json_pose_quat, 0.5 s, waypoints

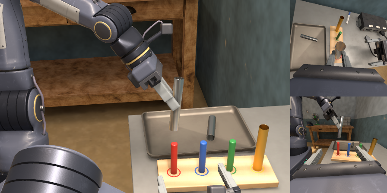R 454 -85 145, -8 99 -7, 99 8 10, 110. L 443 102 198, 56 -26 -78, -13 -97 22, 21. Camera 336 -625 671, 5 85 -53, 100 -8 -3
{"right": {"position": [0.454, -0.085, 0.145], "rotation": [0.476, -0.469, -0.561, -0.489], "gripper": 0.110}, "left": {"position": [0.443, 0.102, 0.198], "rotation": [0.127, 0.944, -0.030, 0.303], "gripper": 0.021}}

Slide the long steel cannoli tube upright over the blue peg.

{"right": {"position": [0.454, -0.086, 0.145], "rotation": [0.475, -0.469, -0.562, -0.489]}, "left": {"position": [0.501, 0.059, 0.198], "rotation": [0.019, 0.934, -0.047, 0.352], "gripper": 0.000}}
